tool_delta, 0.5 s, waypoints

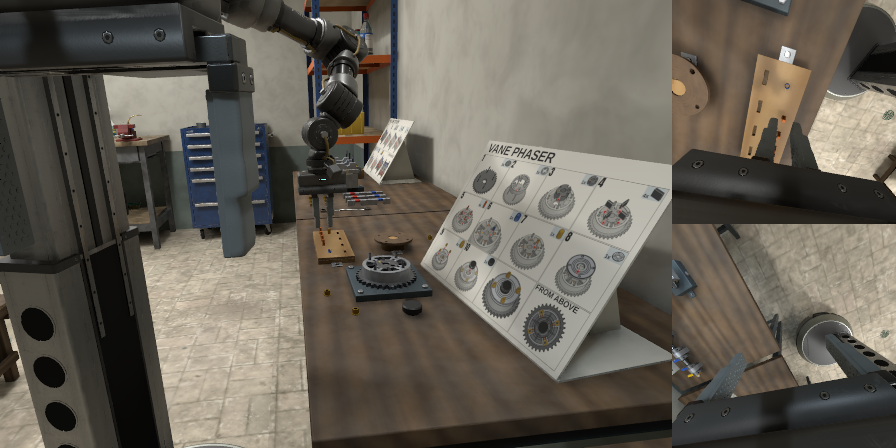R -109 56 201, 0 100 0, -99 0 10, 110. L -39 274 981, 0 100 0, -99 0 -15, 19. Base. Camera 352, -1 27 96, 100 3 0

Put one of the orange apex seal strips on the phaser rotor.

R500499500 L494501539500500505500 B500500500
